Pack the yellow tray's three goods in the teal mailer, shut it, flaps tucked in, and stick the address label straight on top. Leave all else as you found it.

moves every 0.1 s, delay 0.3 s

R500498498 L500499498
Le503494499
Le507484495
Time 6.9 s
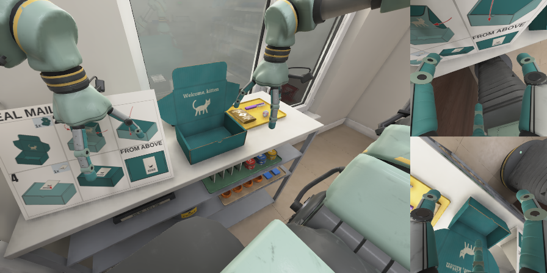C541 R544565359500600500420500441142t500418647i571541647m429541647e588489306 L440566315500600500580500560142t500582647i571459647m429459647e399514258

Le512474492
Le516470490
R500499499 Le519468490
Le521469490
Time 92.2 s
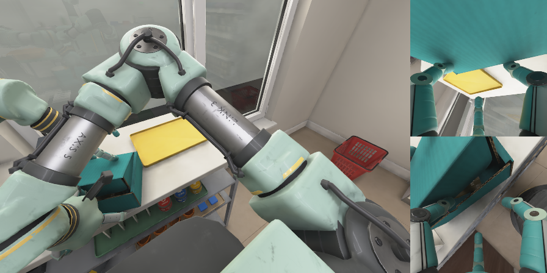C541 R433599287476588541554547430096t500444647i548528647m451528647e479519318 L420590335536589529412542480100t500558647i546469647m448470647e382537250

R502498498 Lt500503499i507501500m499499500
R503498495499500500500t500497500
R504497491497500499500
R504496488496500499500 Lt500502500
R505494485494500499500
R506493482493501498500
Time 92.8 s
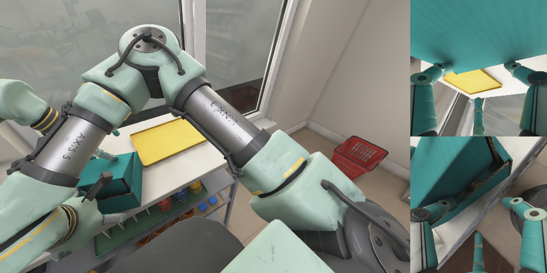C541 R434599286476588541554547430096t500444647i548528647m451528647e479519318 L420590335536589529412542480102t500560647i546469646m448469647e382537250

R507491479492501498500t500498500
R507489477491500498500t500502500
R506489480493500498500 L502502499501500501500
R505492488
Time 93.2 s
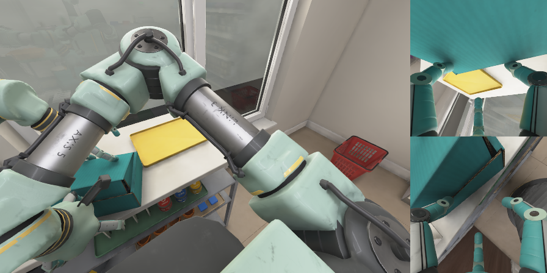C541 R435597281478591535554541427097t500441647i548528647m451528647e479520318 L420590335535589529412542479102t500560647i547469646m447469647e382537250

R503496495498500499500
hold
hold
hold
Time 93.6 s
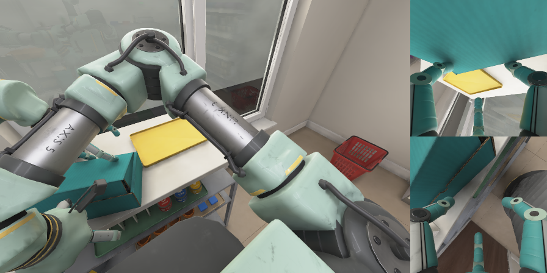C541 R437595275480594528555535424096t500443647i548528647m451528647e478520318 L420590335536589529411542480103t500561647i547469646m447469647e382538250

R504486503496501498500
R508472507492501495500
R511461517488502492500
R513459526486502491500
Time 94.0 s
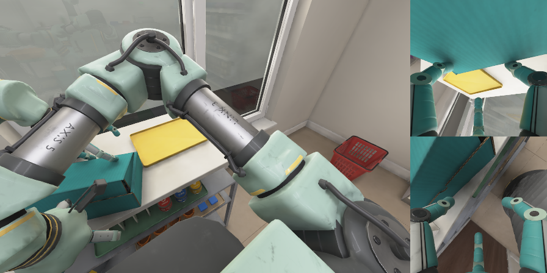C541 R437595275480594527555534424096t500443647i548528647m451528647e479520318 L420590335536589529412542480103t500561647i547469646m447469647e382538250

R512466534487502491500
R510476538488502492500
R506491537491501494500
R503504531494501496500
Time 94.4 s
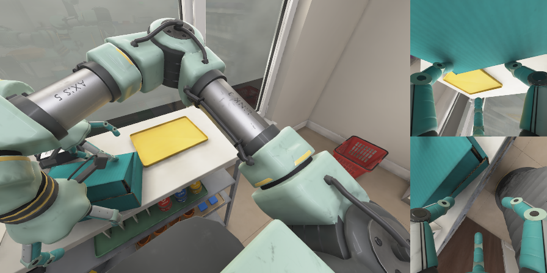C541 R440582282490599513556517419096t500443647i548528647m451528647e490517327 L420590335536589529412542480103t500561647i547469646m447469647e382538250

R502513517
R502517504499500499500
R502519496
R502521493
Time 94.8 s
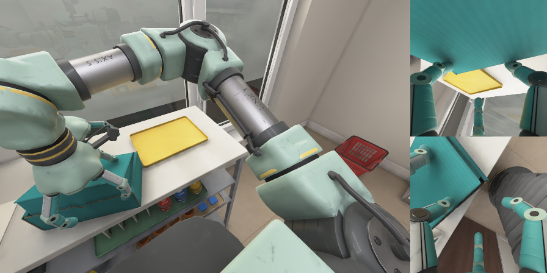C541 R442580292496600505556507417096t500443647i548528647m451528647e497518333 L420590335536589529412542480103t500561647i548469646m447469647e382538250

R502521494
R502520495
R502517496t500501500 Lt500501500i502499500m499500500
R502514497 Li501499500
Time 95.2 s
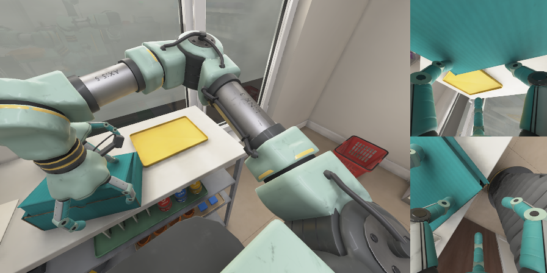C541 R442587291496600505556506417096t500444647i548528647m451528647e496523335 L420591335535589529411542480105t500561647i552470647m447469647e382538250

R502511498
R501508498 Lt500502500
R501505499t500502500
R501503499
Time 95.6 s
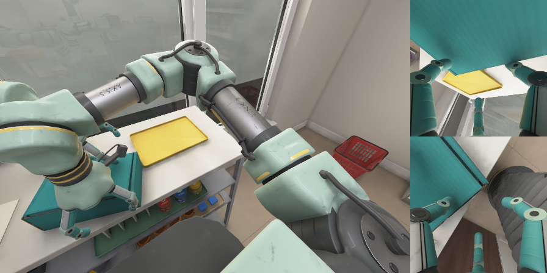C541 R442593290496600505556506417097t500443646i548528647m451528647e495527335 L420591335535589529411541480107t500561647i553469647m447469647e382538249

hold
Rt500503501
hold
hold
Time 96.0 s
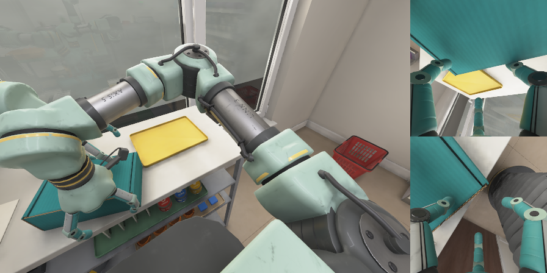C541 R442595290496600505556507417097t500443646i548528647m451528647e494528335 L420591335535589529411541480107t500562647i553469647m447469647e382538249

Rt500503500
hold
R501497499500499502500
R500494499501497505500
R496493500503494510500
R492495502505492514500t500499500 Lt500500499
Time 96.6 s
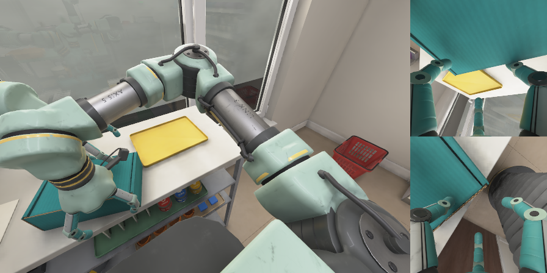C541 R442595290496600505556507417096t500444647i548528647m451528647e494528335 L420591335535589529411541480108t500562647i553469647m447469647e382538249

R488499503507490517500
R485502505508488519500
R486503507506490516500t500499500
R490502511
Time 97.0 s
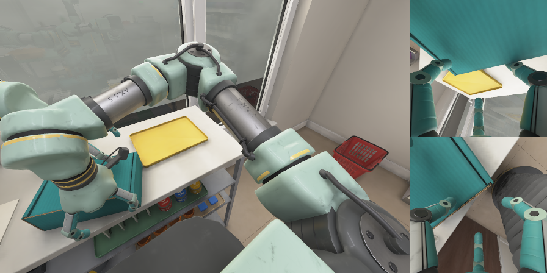C541 R440594290484598508560516422095t500445647i548528647m451528647e497528337 L420591335535589529411541480107t500562646i553469647m447469647e382538249

R496501512501496504500 L498499500500498500500
R500500511501495501500 L495499501500495500500t500500501
R503499510501492500500 L491499502500491500500
R503499510500489500500i501500500 L489499503500489500500
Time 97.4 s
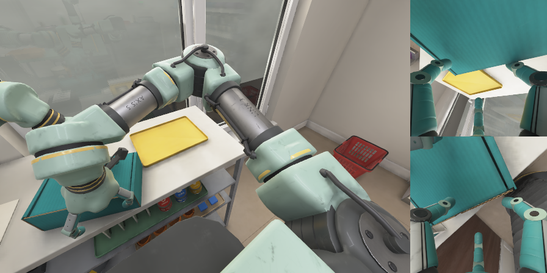C541 R436594293468594512564530429095t500445647i548528647m451528647e499529338 L420591335535589530411541480107t500562646i553469647m447469647e382538249

R504499512500488500500 L488499503500487500500
R504499514500487500500 L487499504500487500500
R504499514500487500500 L487499503500487501500
R503499513500487501500i502499500 L487498503500487500500
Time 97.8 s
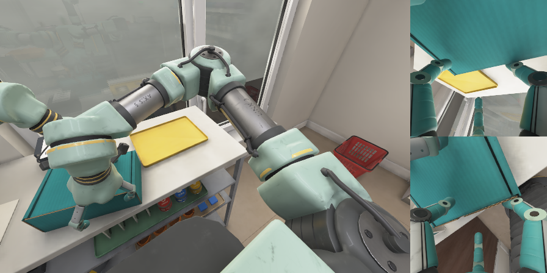C541 R436595297466594509570531436096t500444647i548528647m451528647e504530342 L417591336532589533414542471107t500562647i553469647m447469647e381538248

R502499512500488501500 L489498502500489500500
R502499510500490500500 L491498501500490500500
R501499507 L494499500
R501499503500497500500
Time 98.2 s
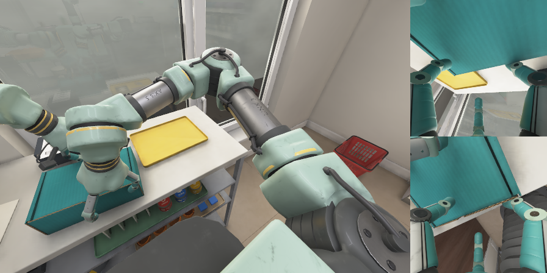C541 R436595301466594504578531445096t500444647i548528647m451528647e509532344 L413591337527589536418541460107t500562647i553469647m447469647e380537247

R503497497i501499500 L498496501
R506494492i501499499 L498491503
R507483490 L498481504
R507472490i499500500 L499470503
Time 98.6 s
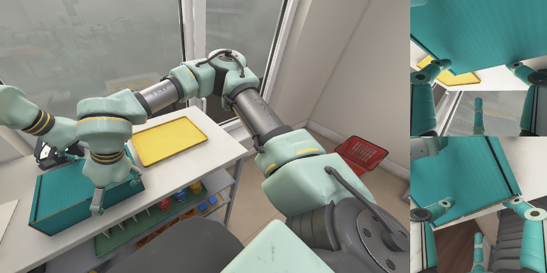C541 R437595304465594501582531452096t500444647i549528647m451528647e512532345 L410591338524589539422541453107t500562647i553469647m447469647e380537246

R505472493 L500471502
R503481495 L501480500
hold
hold
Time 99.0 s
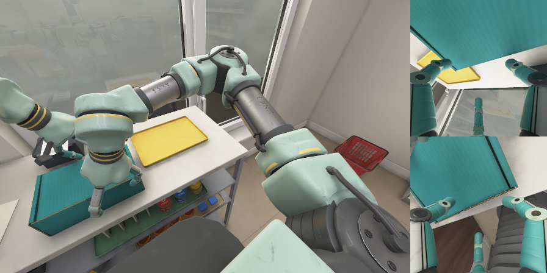C541 R438591301465594501582531453096t500444647i549527646m451528647e513530345 L409586339524589538422541453107t500562647i553469647m447469647e381534247

hold
hold
hold
hold
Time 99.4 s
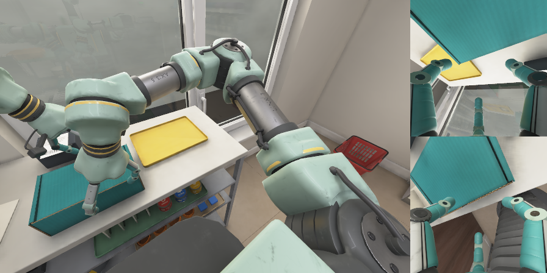C541 R439586301465594501582531453096t500444647i548527647m451528647e513527344 L409582339524589539422541453107t500562647i553469647m447469647e382532247

hold
L500498498
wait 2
L501499499
hold
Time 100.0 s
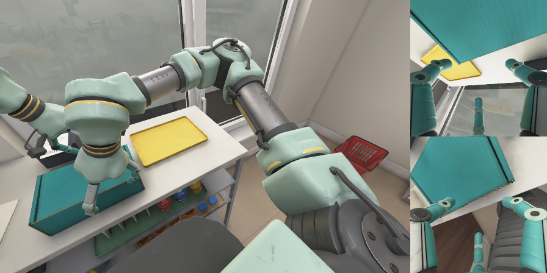C541 R439586300465594501582531453096t500444647i548527647m451528647e513527344 L409582339524589539422541453107t500562647i553469647m447469647e382532247

hold
Rt500505500i495497500m505497500 L498496496500511504500t500494500i495503500m505503500
Rt500511500i489494500m510494500 L495494492499523508500t500488500i490506500m510506500
Rm510494500 L492491488499532510500i490506500m510506500
Rt500510500i489494500m510494500 L492491487498535511500t500492500i490506500m510506500
Rt500512500i489494500m511494500 L491492487498536511500t500496500i490506500m510506500
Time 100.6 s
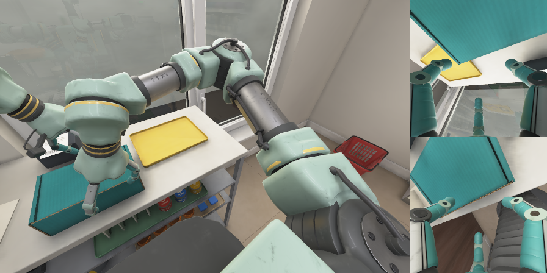C541 R439586300465594501582531453091t500447647i546526647m453527647e513527344 L408581339524590537419539458103t500559647i551470647m449470647e382531247

R500498500499501500500t500512500i489494500m511494500 L493492487498536512500t500497500i490506500m510506500
R499497506492506500500t500513500i489494500m511494500 L494492487498536512500t500495500i490506500m511506500
R497495513483513499500t500504499i496498499m504498499 L496492485498536512500t500489500i489506500m511506500
R495495520476519499500t500511497i487493496m513493496 L499491478498536512500t500488500i489506500m510506500
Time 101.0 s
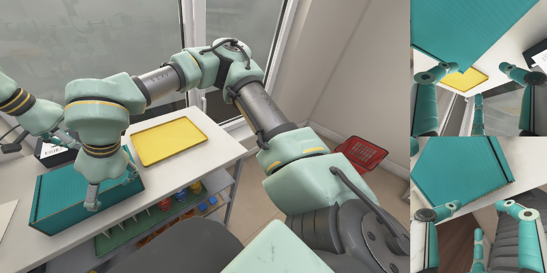C541 R439586300465594501582531453062t500461647i533519647m465520647e513527344 L405579334525593525404528493077t500549647i539478647m461478647e385528249

R495494522473521499500t500503499i498499499m503499499 L502491471498536512500t500488500i495502500m505503500
R495494522472521499500t500510497i489494496m511493496 L505491463498536511500t500488500i496502500m504502500
R495494521472521499500t500498501i503502502m498501502 L508491460498536511500t500494498i492504497m508504497
R494495522472521499500t500504499i495497499m505497499 L510491458498536511500t500497500i498501500m502501500
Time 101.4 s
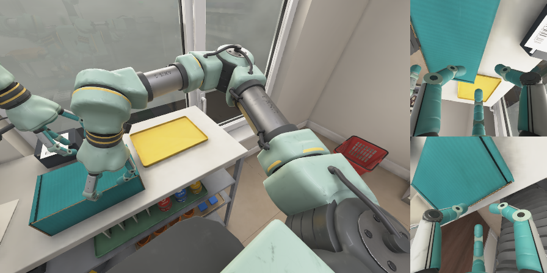C541 R438585304466593491576522439044t500470646i525515646m474515646e517532347 L404577330521597515405517527054t500540647i529484647m472484647e387524251

R494495522472521499500t500496502i505503503m495503503 L511491458498536512500t500494498i494504498m507504498
R495495522472521499500 L510492458498536512500t500488496i488507495m512507495
R495495522473521498500 L510493461498534511500t500499500i499501500m501501500
R494496521473521498500 L507494472498524508500i505497502m494497502
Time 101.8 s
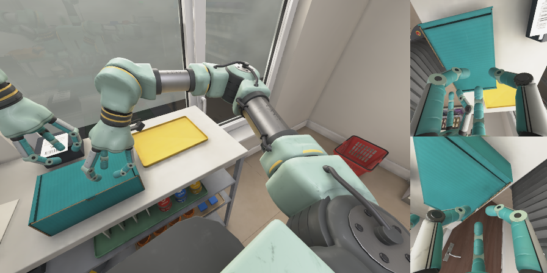C541 R435583311462587468556494418031t500475645i520512645m480512645e524545351 L406574316511599505426505567038t500530646i522487646m478487646e386516242

R493496521473521499500 L504496484
R490496526472521499500i501500500 L501498494499504501500
R488495533472521499500
R485494538472522499500
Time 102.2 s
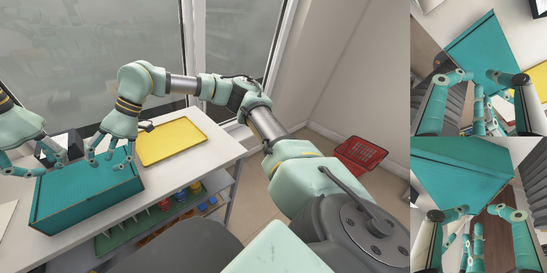C541 R433582318455577454538469413039t500473646i523514647m476514647e527551352 L408572305501600501452499588029t500525645i519489645m482490645e385511237

R484494539473522499500
R483495538473521499500
R483495538473521499500
R483495538472521499500 L501499499
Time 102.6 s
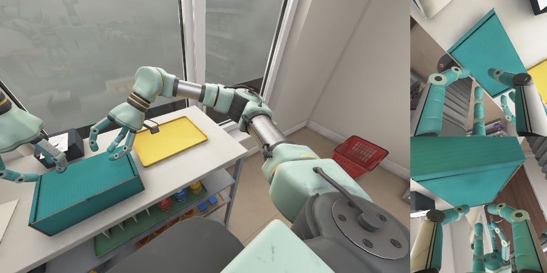C541 R428580328444561444516442420040t500473646i524514647m476514647e530560352 L408572303500600500456500590039t500528646i524486646m476486646e385510237

R482495537472521499500
R482495537472522499500
R482495537473522499500
R483495537473522499500
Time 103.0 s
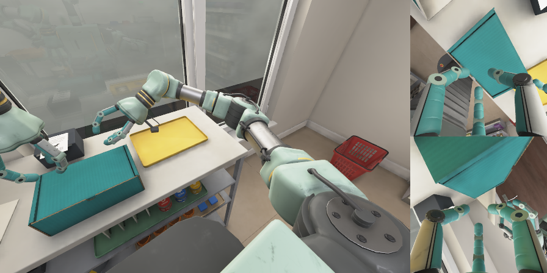C541 R421578342429542443495417445040t500473646i524514647m476514647e527568351 L409572303500600500455500590039t500528646i524486646m476486647e385510237

R484494535474520499500
R489496525481514499500
R494497513490508500500
hold
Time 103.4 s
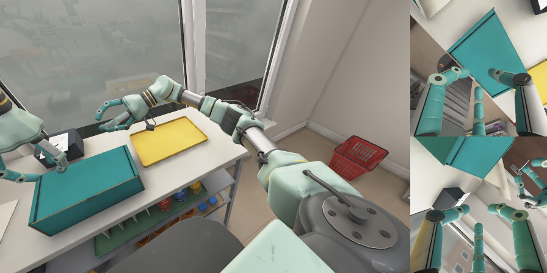C541 R415576355417526451484404476040t500473646i524514647m476514647e524572350 L409572303500600500455500590039t500528646i524486646m476486647e385510237

hold
hold
hold
hold
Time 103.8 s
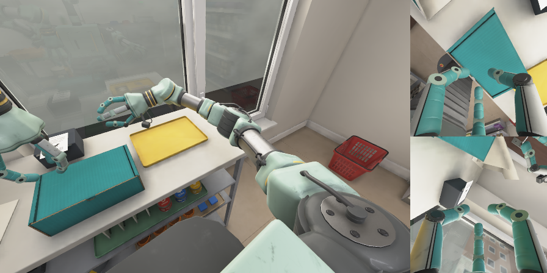C541 R412576361412521457482402491040t500473646i524514647m476514647e523573349 L409572303500600500455500590039t500528646i524486646m476486647e385510237

B502501505
B508504519
B514508536
B518510546
B518510544
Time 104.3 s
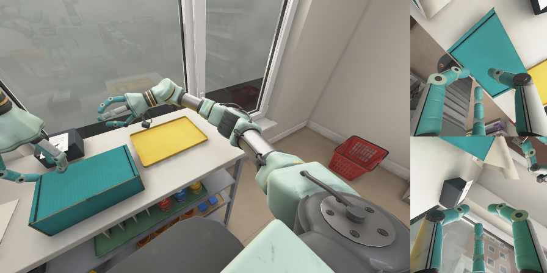C541 R412576361412521457482402491040t500473646i524514647m476514647e523574349 L409572303500600500455500590039t500528646i524486646m476486647e385510237

B513507530
hold
hold
R507496498
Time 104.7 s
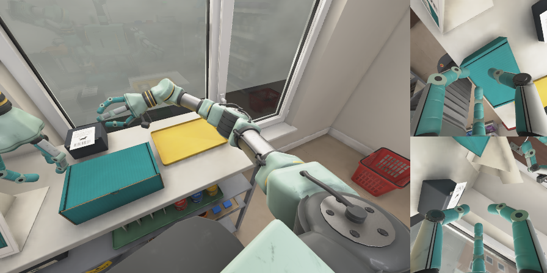C541 R412576360412521457481402491040t500473646i524514647m476514647e523573349 L409573303500600500455500589039t500528646i524486646m476486647e386511236

hold
hold
hold
hold
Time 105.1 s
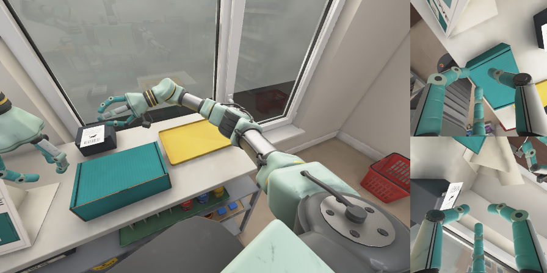C541 R412575361412520457482402490040t500473646i524514647m476514647e523574350 L409572303499600501456499590039t500528646i524486646m476486647e384510237

hold
hold
hold
hold
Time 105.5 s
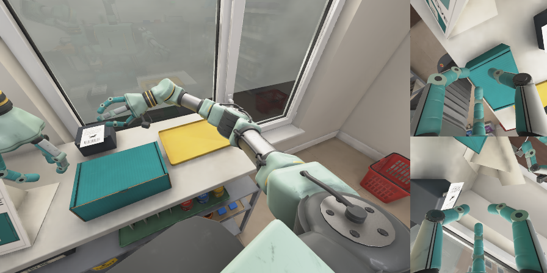C541 R412576361412521457482402491040t500473646i524514647m476514647e524574349 L409573303500600500455500590039t500528646i524486646m476486647e386510237

hold
hold
R511509502
R518520505
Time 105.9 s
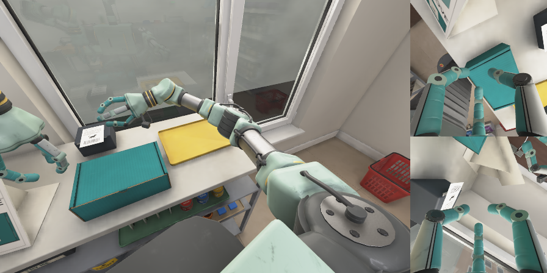C541 R412576361412521457482402490040t500473646i524514647m476514647e523574349 L409572303500600500455500590039t500528646i524486646m476486647e385510237

R515530504
R502533499499500500500
R491534494
R486533491
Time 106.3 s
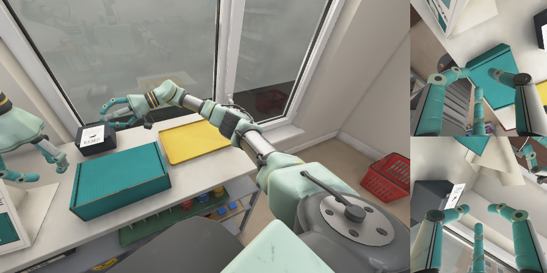C541 R415580362412521457481402490040t500473646i524514647m476514647e527577349 L409572303500600500455500590039t500528646i524486646m476486647e385510237

R489523492
hold
R499502498
hold
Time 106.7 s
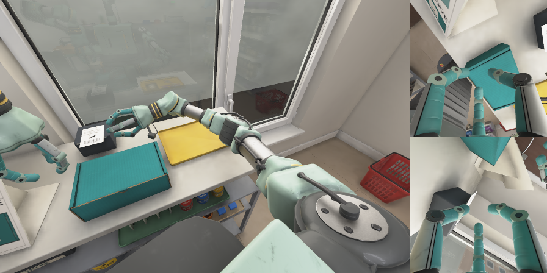C541 R414590361412520457482402491040t500473646i524514647m476514647e524581347 L409572303500600500455500590039t500528646i524486646m476486647e385510237

hold
hold
hold
hold
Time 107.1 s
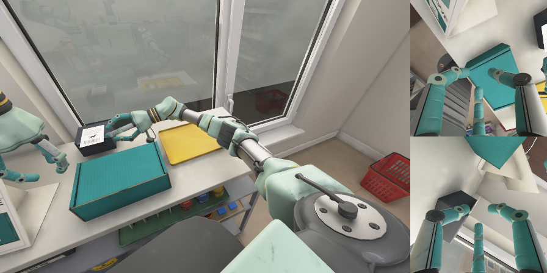C541 R412593360412521457481402491040t500473646i524514647m476514647e523583347 L409572303500600500455500590039t500528646i524486646m476486647e385510237

R500498498
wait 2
R490500494t500505500i495497500m505497500
R480502489501500500500
R472505485m505497500
R472505485t500505500i495497500m505497500
R477505487t500505500i495497500m505497500
R483503489500501500500i495497500m505497500
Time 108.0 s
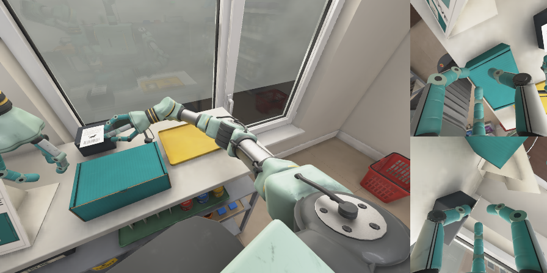C541 R408594358412521457481402491031t500477646i521512647m479512647e518583345 L409572303500600500455500590039t500528646i524486646m476486647e385510237

R490501493t500505500i495497499m505497499
R495500495t500505500i495497499m505497499
Ri495497500m505497500
Rt500505500m504498500
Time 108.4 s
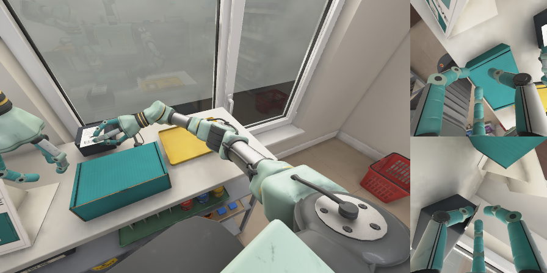C541 R401596355412521457481402491020t500482646i515509647m485509647e513584343 L409572303500600500455500590039t500528646i524486646m476486647e385510237

Rt500505500i496498500m504498500
Rt500505500i495497500m505497500
Rt500505500
Rt500499500i495497500m505497500
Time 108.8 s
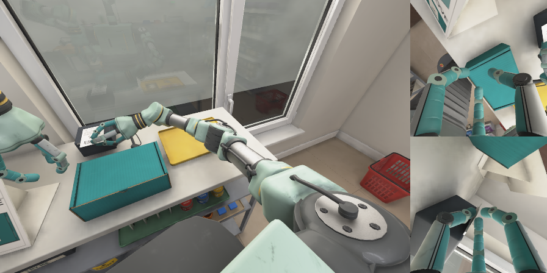C541 R399596354412521457481402491008t500487647i511506647m490506647e512584343 L409572303500600500455500590039t500528646i524486646m476486647e385510237

Rt500502499i497498498m503498498
Rt500506497i494496496m506496496
Rt500510495i490494493m510495493
Rt500510495i489493493m511494493
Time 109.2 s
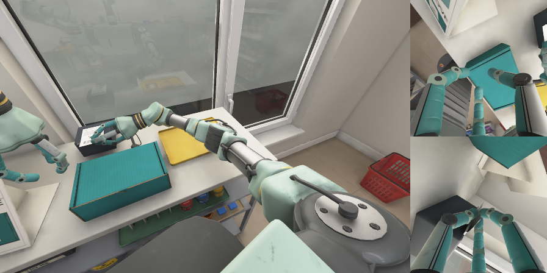C541 R400596354412521457481402491002t500489647i507505648m493504648e512584343 L409572303500600500455500590039t500528646i524486646m476486647e385510237

Rt500510495i489493493
R501497499
R501493499
R501488499
